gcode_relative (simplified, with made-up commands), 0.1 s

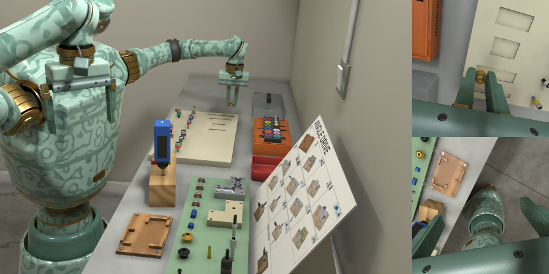R 378 -316 312, 1 0 -100, -53 -84 0, 110. L 409 507 109, -1 0 -100, -96 -29 1, 16. Base. Camera 904 -939 631, -35 85 -40, 92 40 4

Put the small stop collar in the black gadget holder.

T2 G91 G1 X22.6 Y1.5 Z1.1 A0.0 B0.0 C0.0 S0.4
